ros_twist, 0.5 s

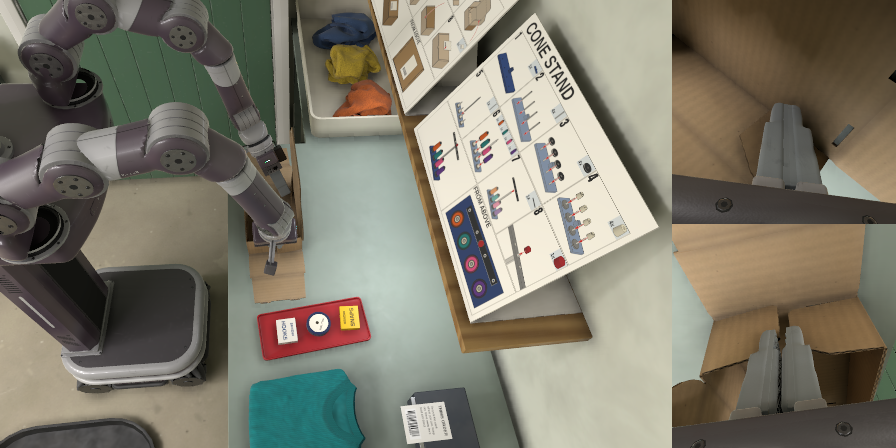R 495 -93 60, -1 31 -95, -100 -5 -1, 7. L 522 88 28, 41 -46 -79, -13 83 -54, 0. Base. Camera 509 -706 1075, 11 54 -83, 99 -10 7

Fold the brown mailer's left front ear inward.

right_twist: {linear: {x: 0.001, y: 0.001, z: 0.000}, angular: {x: 0.00, y: 0.00, z: 0.00}}
right_gripper: {position: 0.010}
left_twist: {linear: {x: -0.058, y: 0.150, z: 0.018}, angular: {x: -0.36, y: 0.34, z: 0.41}}
left_gripper: {position: 0.000}
cmd_vel: {linear: {x: 0.000, y: 0.000}, angular: {z: 0.000}}
